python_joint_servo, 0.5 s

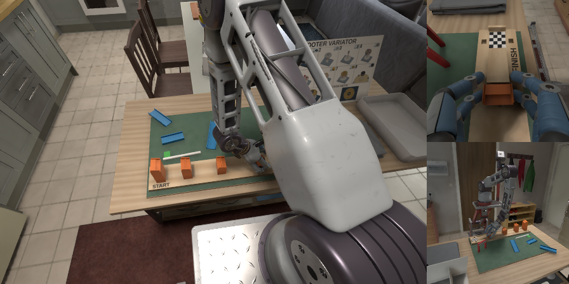R joints -14 61 129 91 -40 106, 522 -77 59, 1 -65 -76, -100 -1 0, 42, tips 18 -29 147, 18 29 147, -18 31 147, -18 -31 147. Torso joints 575. Base. Head -8 55. Camera 170 180 736, 57 -8 -82, -14 -99 0
arm.servo_j([-0.243, 1.065, 2.259, 1.587, -0.690, 1.856])
arm.gripper.move(0.042)
arm.move_thumb(0.018, -0.029, 0.147)
arm.move_index(0.018, 0.029, 0.147)
arm.move_middle(-0.018, 0.031, 0.147)
arm.move_ring(-0.018, -0.031, 0.147)
torso.move(0.575)
base.move(0.000, 0.000, 0.000)
head.move(-0.141, 0.961)

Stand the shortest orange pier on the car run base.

arm.servo_j([-0.248, 1.054, 2.262, 1.599, -0.690, 1.846])
arm.gripper.move(0.077)
arm.move_thumb(0.018, -0.047, 0.147)
arm.move_index(0.018, 0.047, 0.147)
arm.move_middle(-0.018, 0.035, 0.146)
arm.move_ring(-0.018, -0.035, 0.146)
